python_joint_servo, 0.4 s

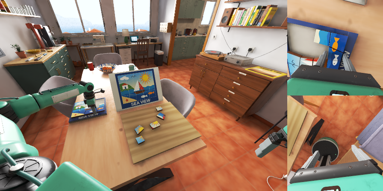R joints 101 65 -79 128 -73 103 -115, 425 -285 253, 0 0 -100, 0 -100 0, 110. L joints 58 81 -66 89 86 -82 -38, 507 621 32, -1 0 -100, -70 -72 1, 53. Torso joints 533. Base. Camera 134 37 580, 74 34 -58, 41 -91 0
right.servo_j([1.763, 1.131, -1.385, 2.228, -1.281, 1.802, -2.004])
right.gripper.move(0.110)
left.servo_j([1.006, 1.421, -1.156, 1.549, 1.493, -1.430, -0.656])
left.gripper.move(0.053)
torso.move(0.533)
base.move(0.000, 0.000, 0.000)

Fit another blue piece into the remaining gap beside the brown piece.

left.servo_j([1.034, 1.434, -1.126, 1.608, 1.491, -1.487, -0.552])
left.gripper.move(0.057)
